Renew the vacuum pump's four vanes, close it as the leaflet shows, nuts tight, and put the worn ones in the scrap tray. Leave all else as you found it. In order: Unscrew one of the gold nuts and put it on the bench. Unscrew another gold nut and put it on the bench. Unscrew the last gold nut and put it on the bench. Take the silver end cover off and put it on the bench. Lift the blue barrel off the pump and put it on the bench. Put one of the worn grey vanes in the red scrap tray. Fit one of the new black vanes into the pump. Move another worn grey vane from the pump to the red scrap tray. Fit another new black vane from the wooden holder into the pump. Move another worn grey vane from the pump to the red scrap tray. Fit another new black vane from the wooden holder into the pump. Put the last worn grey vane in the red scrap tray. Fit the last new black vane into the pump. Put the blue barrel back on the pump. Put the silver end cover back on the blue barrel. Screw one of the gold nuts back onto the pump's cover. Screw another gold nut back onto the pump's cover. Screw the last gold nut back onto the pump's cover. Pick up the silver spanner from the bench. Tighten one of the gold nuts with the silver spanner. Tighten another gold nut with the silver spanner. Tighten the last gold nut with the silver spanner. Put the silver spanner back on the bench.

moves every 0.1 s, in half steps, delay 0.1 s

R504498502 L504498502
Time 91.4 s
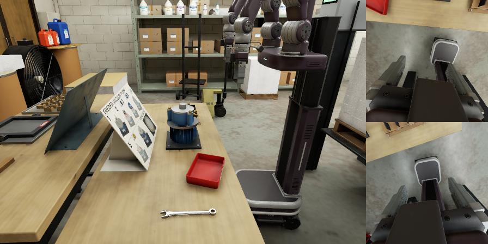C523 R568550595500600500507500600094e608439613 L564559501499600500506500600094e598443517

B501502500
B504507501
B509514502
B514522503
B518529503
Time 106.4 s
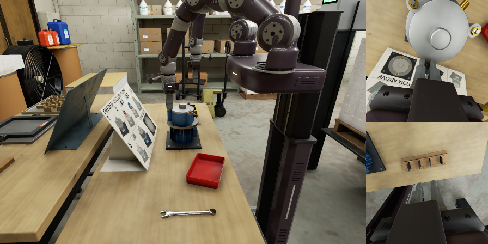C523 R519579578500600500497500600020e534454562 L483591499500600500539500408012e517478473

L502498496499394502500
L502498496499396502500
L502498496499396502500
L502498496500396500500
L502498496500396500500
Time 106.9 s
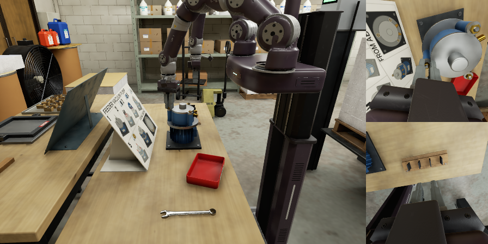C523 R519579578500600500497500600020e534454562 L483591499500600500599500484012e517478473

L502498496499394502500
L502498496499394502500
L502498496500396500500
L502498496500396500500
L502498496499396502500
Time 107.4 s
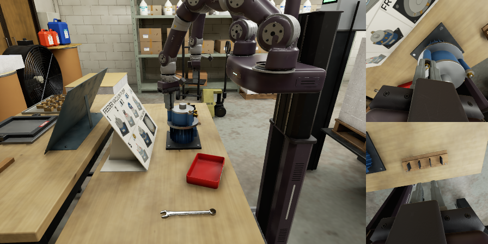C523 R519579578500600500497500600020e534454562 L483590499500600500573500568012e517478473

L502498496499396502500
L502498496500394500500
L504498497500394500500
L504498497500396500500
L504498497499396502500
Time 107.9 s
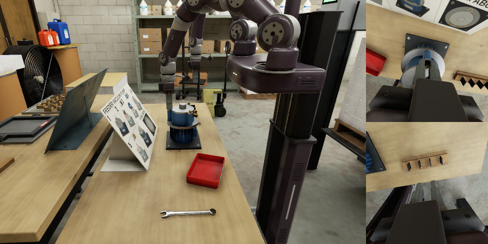C523 R519579578500600500497500600020e534454562 L483590499500600500472500596012e517478473

L504498497499394502500
L504498497500394500500
L504498497500396500500
L504498497500396500500
L504498497499396502500
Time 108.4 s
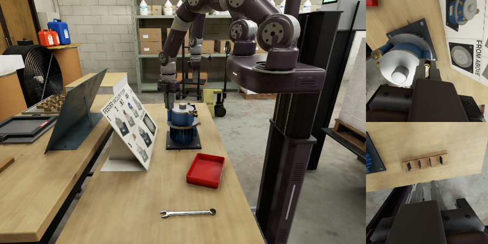C523 R519579578500600500497500600020e534454562 L483590499500600500404500528012e517478473

L504498497499394502500
L502498496500402500510
L502498496500440500508
hold
hold
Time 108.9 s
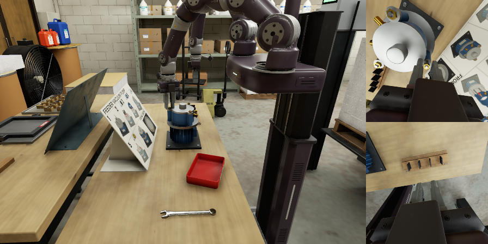C523 R519579578500600500497500600020e534454562 L483590498500600500408500461020e517478473

L502498501500508500500
L503498499500544500500
L501498498500584500500
L501498498500602500500
L503498499501606498500
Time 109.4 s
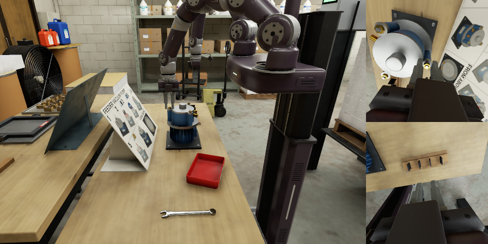C523 R519579578500600500497500600020e534454562 L483590499500600499401500514020e517478473

L504498497501606498500
L502498496503604499500
L501498498503604499500
L501498498500604500500
L503498499500606500500
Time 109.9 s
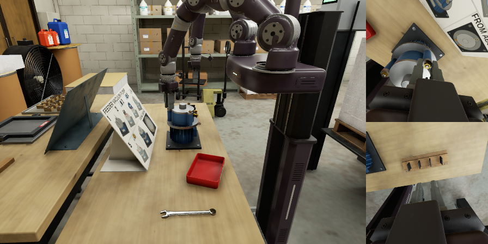C523 R519579578500600500497500600020e534454562 L483590499500600500450500586020e517478473

L503498499500606500500
L502498496500604500500
L502498496501604498500
L504498497501606498500
L503498499500606500500
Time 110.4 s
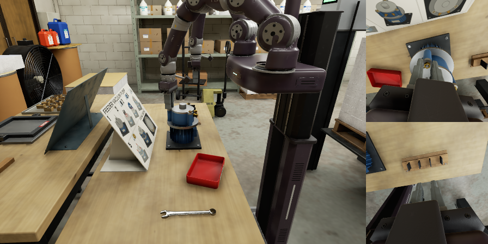C523 R519579578500600500497500600020e534454562 L483590499500600500546500589020e517478473

L503498499500604500500
L501498498500604500500
L502498496500606500500
L502498496500606500500
L503498499500604500500
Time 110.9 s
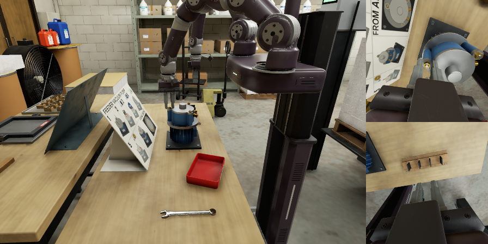C523 R519579578500600500497500600020e534454562 L483590499500600500600500498020e517478473

L503500499500604500500
L503500499501606498500
L502498496501606498500
L502498496500604500500
L501498498502604501500
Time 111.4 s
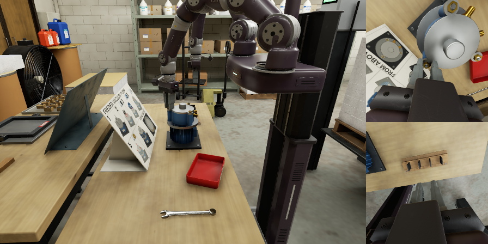C523 R519579578500600500497500600020e534454562 L483590499500600500560500420020e517478473

L503498499502604501500
L503498499500598500500
L503498499500562500500
hold
L502498496
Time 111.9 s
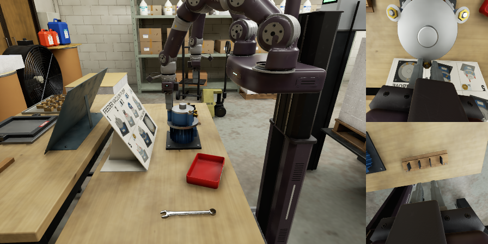C523 R519579578500600500497500600020e534454562 L483590499500600500487500401020e518478473

L502498496500498500480
hold
hold
L502498496500500500500
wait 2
L502498496500456500500
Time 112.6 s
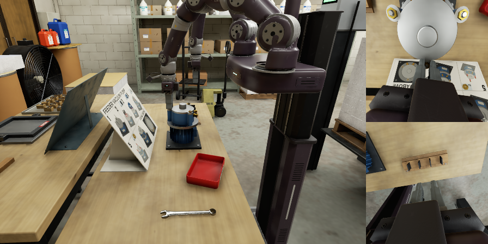C523 R519579578500600500497500600020e534454562 L483590499500600500487500401012e517478473

L502498496500410500500
L502498496499396502500
L502498496499394502500
L502498496499394502500
L502498496500394500500
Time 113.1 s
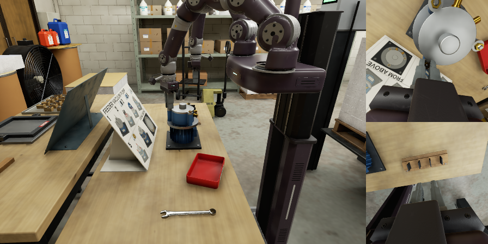C523 R519579578500600500497500600020e534454562 L483590499500600500565500424012e518478473

L502498496500394500500
L502498496497394501500
L502498496497394501500
L502498496500396500500
L502498496500396500500
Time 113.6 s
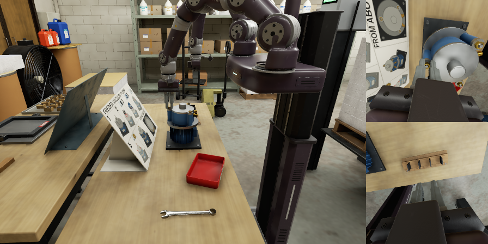C523 R519579578500600500497500600020e534454562 L483590499500600499600500505012e518478473

L503498495499394502500
L503498495499394502500
L503498495500396500500
L504498497500396500500
L504498497500396500500
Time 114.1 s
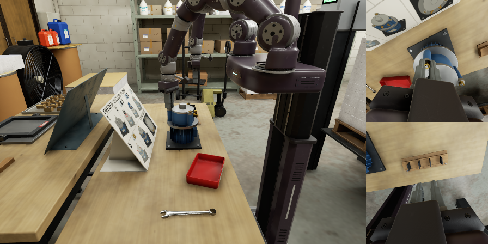C523 R519579578500600500497500600020e534454562 L483590499500600500550500587012e518478472

L504498497500396500500
L504498497497394501500
L504498497499394502500
L504498497500396500500
L504498497500396500500
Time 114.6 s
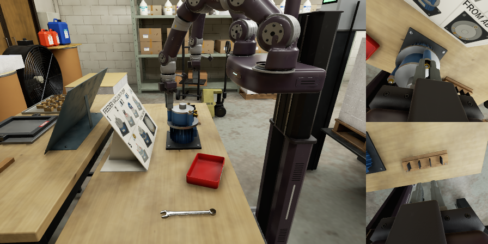C523 R519579578500600500497500600020e534454562 L483590499500600499453500588012e518478473

L504498497499394502500
L504498497499394502500
L504498497500396500500
L504498497500396500500
L504498497499402502510
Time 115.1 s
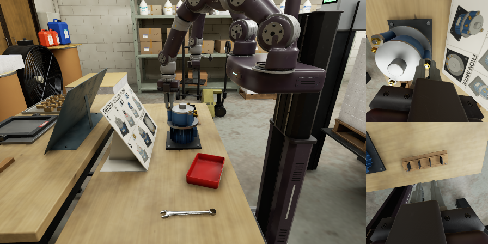C523 R519579578500600500497500600020e534454562 L483590499500600500400500508012e518478472

L504498497499440502508
L502498496500480500500
L501498498
L501498498500508500500
L503498499500546500500
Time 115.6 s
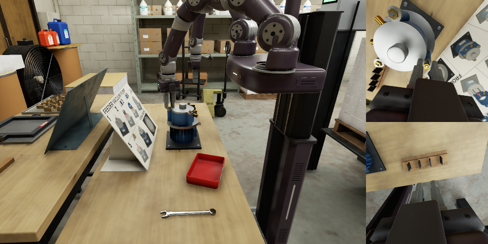C523 R519579578500600500497500600020e534454562 L483590498500600500408500461020e518478472

L503498499500584500500
L501498498500602500500
L501498498501606498500
L501498498501606498500
L501498498501604498500
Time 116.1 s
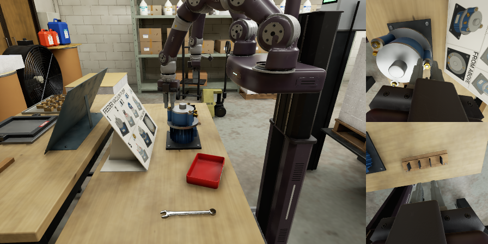C523 R519579578500600500497500600020e534454562 L483590499500600499410500543020e518478473

L504498497501604498500
L504498497503604499500
L503498499502606501500
L501498498500606500500
L501498498500604500500
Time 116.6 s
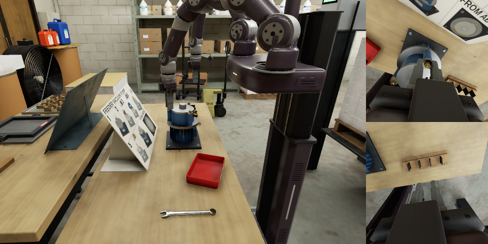C523 R519579578500600500497500600020e534454562 L483590499500600500488500599020e518478472

L501498498501604498500
L504498497500606500500
L504498497500606500500
L503498499500604500500
L501498498500604500500
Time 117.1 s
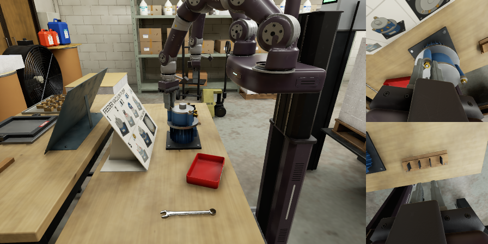C523 R519579578500600500497500600020e534454562 L483590499500600500571500570020e518478472

L501500498500606500500
L502500496501606498500
L504498497501604498500
L503498499500604500500
L503498499500604500500
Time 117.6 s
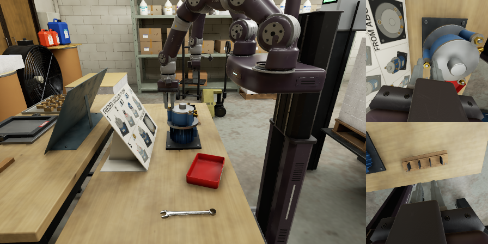C523 R519579578500600500497500600020e534454562 L483590499500600500598500478020e518478472

L501498498500604500500
L501498498502606501500
L502498496502606501500
L502498496500604500500
L503498499500596500500
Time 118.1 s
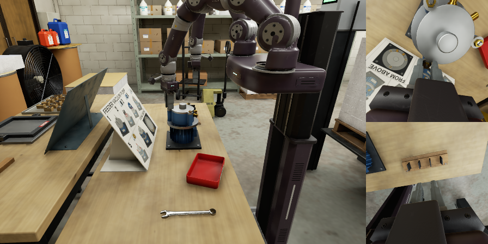C523 R519579578500600500497500600020e534454562 L483590498500600500524500403020e518478472

L503498499501560498500
L501498498500522500500
L501498498
L504498497500498500480
hold
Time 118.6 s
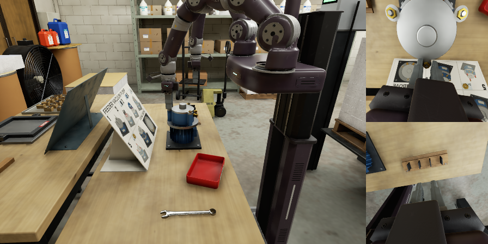C523 R519579578500600500497500600020e534454562 L483590499500600500486499401020e518478472

hold
hold
hold
hold
L502498496500456500500
L502498496500410500500
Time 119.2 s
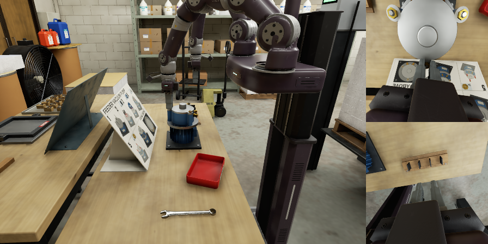C523 R519579578500600500497500600020e534454562 L483590499500600500492500400012e518478472

L502498496499396502500
L502498496499394502500
L502498496499394502500
L502498496499394502500
L502498496500394500500
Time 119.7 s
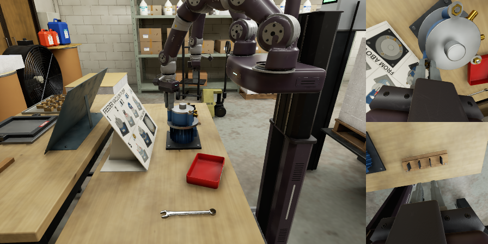C523 R519579578500600500497500600020e534454562 L483590499500600500579500438012e518478472

L502498496500394500500
L502498496500394500500
L502498496500394500500
L502498496497396501500
L502498496497396501500
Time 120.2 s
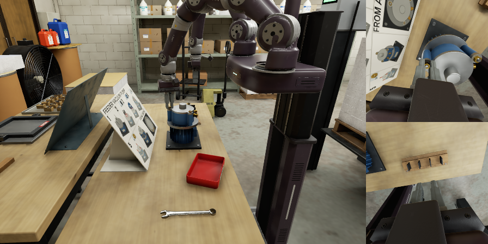C523 R519579578500600500497500600020e534454562 L483590499500600500594500534012e518478472

L502498496500394500500
L502498496500394500500
L502498496499396502500
L504498497499396502500
L504498497499394502500
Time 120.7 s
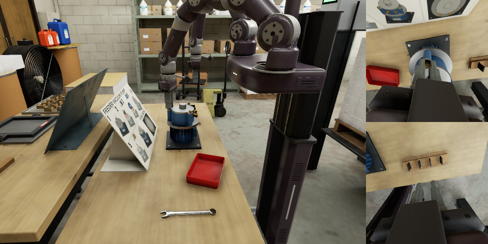C523 R519579578500600500497500600020e534454562 L483590499500600500522500598012e518478472

L504498497500394500500
L504498497500396500500
L504498497499396502500
L504498497499394502500
L504498497500394500500
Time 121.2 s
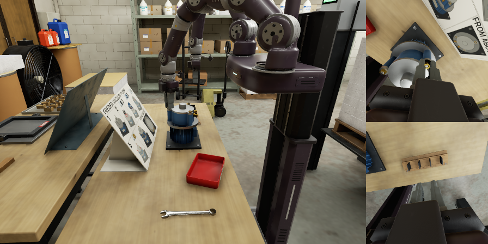C523 R519579578500600500497500600020e534454562 L483590499500600500422500563012e518478472

L504498497500396500500
L504498497499396502500
L504498497499396502500
L504498497499402502510
L502498496500440500508
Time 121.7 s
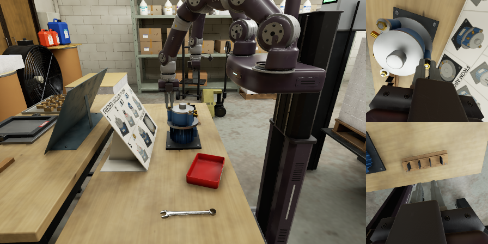C523 R519579578500600500497500600020e534454562 L483590499500600500402500479012e518478472

L502498496500480500500
hold
hold
hold
L503498499500508500500
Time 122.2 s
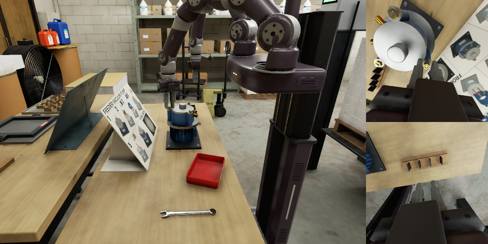C523 R519579578500600500497500600020e534454562 L483590498500600500408500462020e518478472

L503498499500544500500
L503498499500584500500
L503498499500602500500
L501498498501606498500
L502498496501606498500
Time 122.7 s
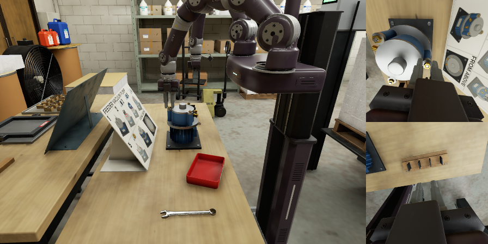C523 R519579578500600500497500600020e534454562 L483590499500600499403500524020e518478472

L502498496503604499500
L503498499503604499500
L503498499500604500500
L501498498500606500500
L501498498500606500500
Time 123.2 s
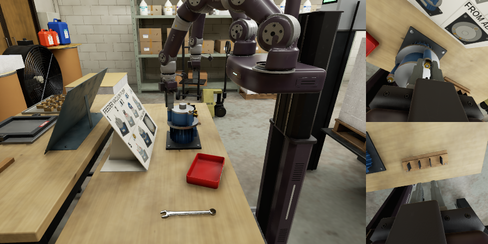C523 R519579578500600500497500600020e534454562 L483590499500600500478500598020e518478472

L502500496500604500500
L504498497501604498500
L503498499501606498500
L501498498500606500500
L502498496500604500500
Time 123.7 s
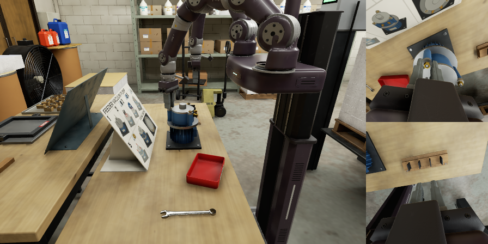C523 R519579578500600500497500600020e534454562 L483590499500600500563500577020e518478472

L504498497500604500500
L503498499500606500500
L503498499500606500500
L501498498500604500500
L501498498501604498500
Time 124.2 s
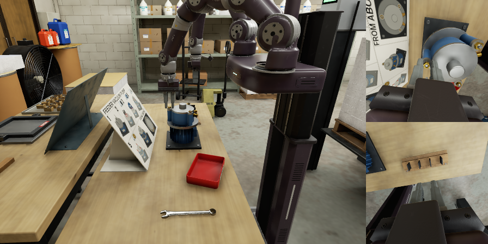C523 R519579578500600500497500600020e534454562 L483590499500600500599500488020e518478472

L502498496501606498500
L504500497500606500500
L503498499502604501500
L503498499500604500500
L502498496500604500500
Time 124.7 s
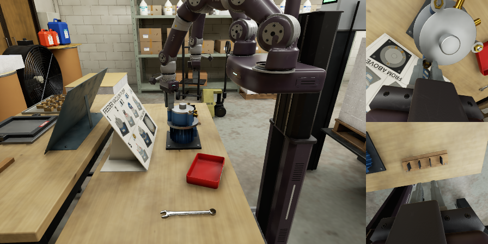C523 R519579578500600500497500600020e534454562 L483590499500600499534500406020e518478472

L502498496501598498500
L501498498501560498500
L503498499502520501500
hold
L503498499500500500480
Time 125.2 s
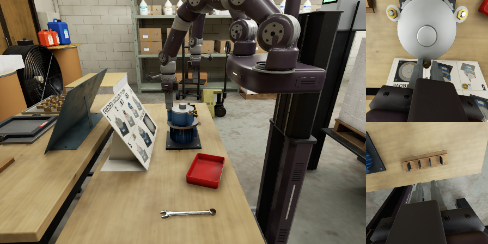C523 R519579578500600500497500600020e534454562 L483590499500600500487500401020e518478472

hold
L502500496
hold
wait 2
L502500496500456500500
L502500496499410502500
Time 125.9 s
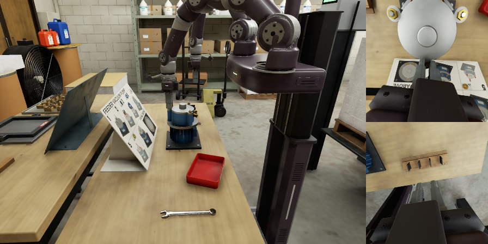C523 R519579578500600500497500600020e534454562 L483590499500600500487500401012e518478472

L502500496499396502500
L502500496499396502500
L502500496500396500500
L502500496500396500500
L502500496497396501500
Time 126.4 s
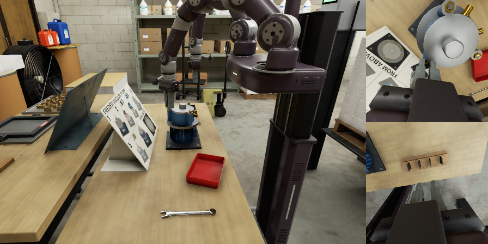C523 R519579578500600500497500600020e534454562 L483590499500600500572500430012e518478472

L502500496497396501500
L502500496500396500500
L503500495500396500500
L503500495499396502500
L503500495499396502500
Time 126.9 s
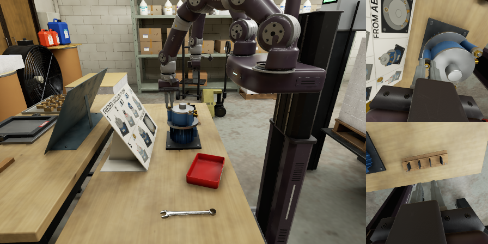C523 R519579578500600500497500600020e534454562 L483590499500600500597500523012e518478472

L503500495500396500500
L503500495500396500500
L504500496500396500500
L504500496500396500500
L504500496498396499500
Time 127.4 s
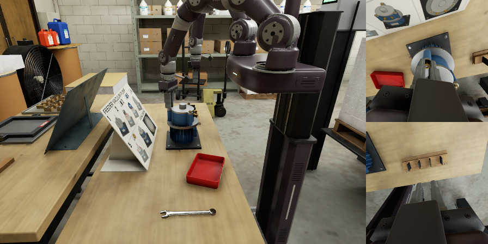C523 R519579578500600500497500600020e534454562 L483590499500600500524500597012e518478472

L504500497498396499500
L504500497499396502500
L504500497499396502500
L504500497500396500500
L504500497500396500500
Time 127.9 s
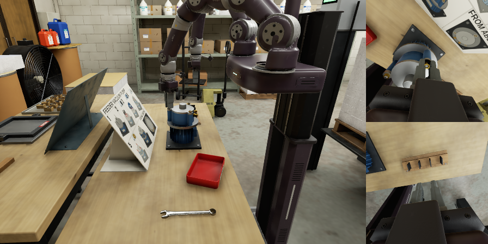C523 R519579578500600500497500600020e534454562 L483589499500600500439500579012e518478472

L504500497500396500500
L504502497500396500500
L503502499499396502500
L501502498499404502500
L501502498500440500500
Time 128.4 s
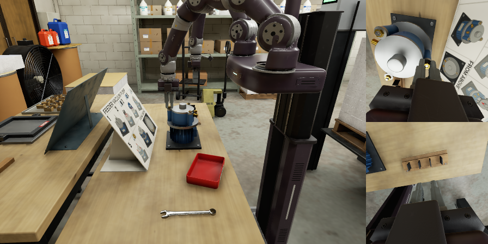C523 R519578578500600500497500600020e534454562 L483589499500600500400500492012e518478472

L501502498500478500500
hold
hold
L503486499
L503470499
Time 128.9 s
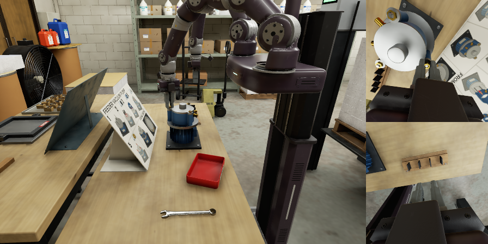C523 R519579578500600500497500600020e534455562 L483589499500600500406500465012e518478472

L501460498
L503462490500506500500
L506476454500528500500
L508492414500552500500
L508500396501562498500
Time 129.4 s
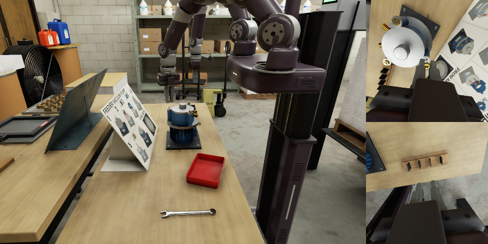C523 R519579578500600500497500600020e534454562 L484582495500600500403500474012e520471468

L509504395501564498500
L509522403498564499500
L509542412497564501500
L508560423500564500500
L507574429500564500500
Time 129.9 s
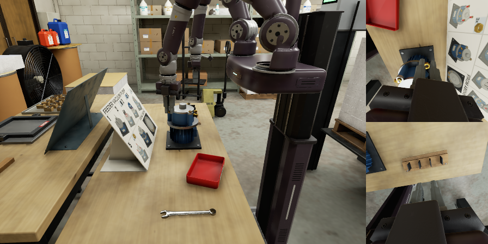C523 R519578578500600500497500600020e534454562 L485587468500600500406500534012e516469455

L507580429499564502500
L507580429499564502500
L506580431501564503500
L506580431502564501500
L506580431500564500500
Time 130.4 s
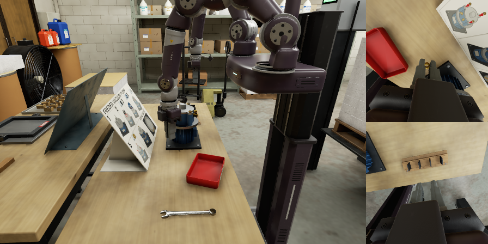C523 R519579578500600500497500600020e534454562 L486608449500600500442500581012e507485445

L505580433499564502500
L506578440501556503500
L505574451501544503500
L504558471499526502500
L503538490
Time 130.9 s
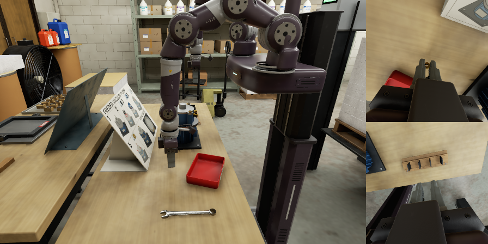C523 R519578578500600500497500600020e534454562 L487630433501600501492500600012e502505432

L501518498
hold
hold
hold
L501502498
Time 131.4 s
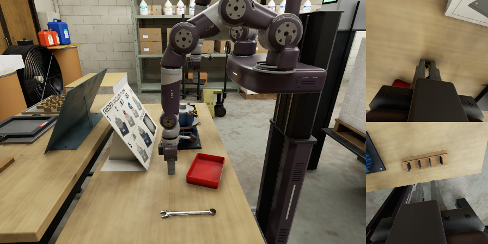C523 R519579578500600500497500600020e534455562 L488635432500600500496500600012e502509431

L501500498500500500511
hold
hold
hold
L503494499500502500500
